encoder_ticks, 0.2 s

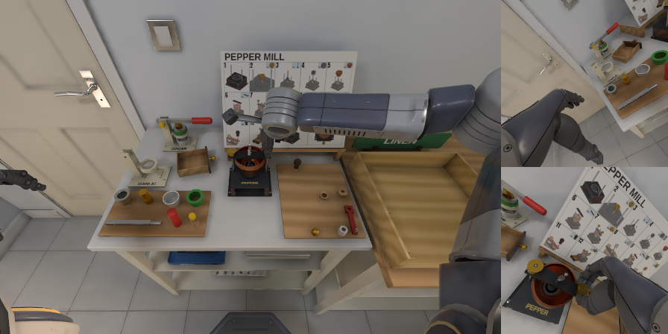R joints 22 105 -101 93 67 -71 84, 549 -47 154, 0 1 -100, 100 -9 0, 15, tips 14 30 124, 25 59 125, 5 61 125, -10 43 56, -22 42 51. L joints -81 -59 137 108 74 -103 -11, 328 479 197, 0 0 -100, -100 0 0, 96, tips 15 12 123, 21 -106 124, 4 -106 125, -13 -107 122, -28 -104 102. Torso joints 560. Base. Head 0 49. Camera 111 2 579, 66 0 -75, 0 -100 0
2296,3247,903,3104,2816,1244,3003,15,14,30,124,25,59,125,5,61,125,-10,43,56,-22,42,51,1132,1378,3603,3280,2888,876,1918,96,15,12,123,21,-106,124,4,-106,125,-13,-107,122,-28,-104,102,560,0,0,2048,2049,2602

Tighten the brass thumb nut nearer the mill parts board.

2270,3246,899,3089,2814,1196,3067,0,23,57,114,21,46,120,5,48,119,-11,44,55,-22,42,51,1131,1378,3603,3281,2888,876,1919,96,15,12,123,21,-106,124,4,-106,125,-13,-107,122,-28,-104,102,560,0,0,2048,2051,2602
